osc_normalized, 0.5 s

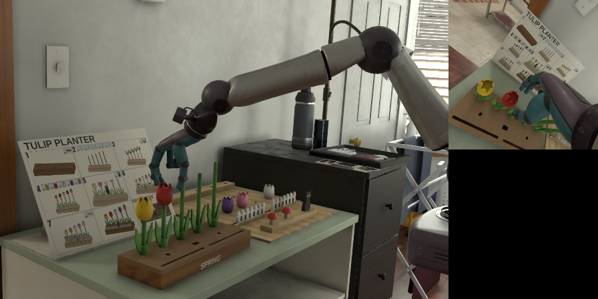R 638 364 197, 0 3 -100, 100 8 0, 45, tips 15 17 124, 24 77 125, 6 77 125, -10 40 65, -21 39 59. Base. Camera -197 1248 495, 60 -78 -17, -79 -61 5

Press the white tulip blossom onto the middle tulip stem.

[0.207, -0.670, 0.257, -0.001, -0.001, -0.012, 0.05, 0.000, 0.000, 0.000, 0.000, 0.000, 0.000, 0.000, 0.000, 0.000, 0.000, 0.000, 0.000, 0.000, 0.000, 0.000, 0.000, 0.000, 0.000]
